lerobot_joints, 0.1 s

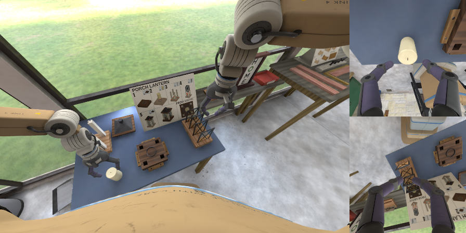R joints 111 14 -99 96 -84 19 81, 384 -139 345, 0 0 -100, 0 100 0, 19, tips 0 -18 146, 0 18 146. L joints 83 54 -124 117 -57 -7 -97, 205 320 110, -24 -11 -97, 41 -91 0, 66, tips 0 42 146, 0 -40 147. Torso joints 629. Base. Camera 90 4 710, 60 1 -80, 3 -100 0
{"right_j1.pos": 110.8, "right_j2.pos": 14.4, "right_j3.pos": -99.4, "right_j4.pos": 96.3, "right_j5.pos": -83.8, "right_j6.pos": 19.3, "right_j7.pos": 81.3, "right_grip.pos": 15, "right_thumb_x.pos": 0.0, "right_thumb_y.pos": -18.4, "right_thumb_z.pos": 145.8, "right_index_x.pos": 0.0, "right_index_y.pos": 17.6, "right_index_z.pos": 146.4, "left_j1.pos": 82.6, "left_j2.pos": 53.7, "left_j3.pos": -124.3, "left_j4.pos": 117.4, "left_j5.pos": -56.6, "left_j6.pos": -6.8, "left_j7.pos": -96.9, "left_grip.pos": 52, "left_thumb_x.pos": 0.0, "left_thumb_y.pos": 41.8, "left_thumb_z.pos": 146.2, "left_index_x.pos": 0.0, "left_index_y.pos": -40.4, "left_index_z.pos": 146.5, "t1.pos": 628.7, "forward.pos": 0.0, "left.pos": 0.0, "turn_left.pos": 0.0}

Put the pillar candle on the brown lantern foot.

{"right_j1.pos": 110.9, "right_j2.pos": 14.4, "right_j3.pos": -99.4, "right_j4.pos": 96.2, "right_j5.pos": -83.8, "right_j6.pos": 19.4, "right_j7.pos": 81.2, "right_grip.pos": 16, "right_thumb_x.pos": 0.0, "right_thumb_y.pos": -18.6, "right_thumb_z.pos": 145.9, "right_index_x.pos": 0.0, "right_index_y.pos": 18.0, "right_index_z.pos": 146.5, "left_j1.pos": 79.5, "left_j2.pos": 52.5, "left_j3.pos": -124.1, "left_j4.pos": 114.6, "left_j5.pos": -54.7, "left_j6.pos": -7.8, "left_j7.pos": -98.6, "left_grip.pos": 52, "left_thumb_x.pos": 0.0, "left_thumb_y.pos": 41.0, "left_thumb_z.pos": 145.9, "left_index_x.pos": 0.0, "left_index_y.pos": -40.7, "left_index_z.pos": 146.5, "t1.pos": 628.3, "forward.pos": 0.1, "left.pos": 0.0, "turn_left.pos": 0.0}
